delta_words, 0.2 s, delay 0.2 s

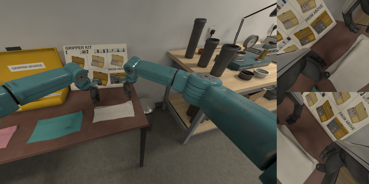R -58 442 465, 8 96 -28, -34 29 89, 20, tips 15 29 124, 21 64 125, 4 64 126. L -238 440 417, 8 96 -28, 15 -29 -94, 20, tips 15 -29 124, 21 -65 126, 4 -64 125. Base. Head -14 41. Camera 498, 0 66 75, 100 0 0

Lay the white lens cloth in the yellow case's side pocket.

R left 1 up 1 near 2 ccw 1 open 1t500499500i500501500m500501500 L left 1 up 2 near 1 tipaway 0 open 1t500501500i500500500m500500501 E499500
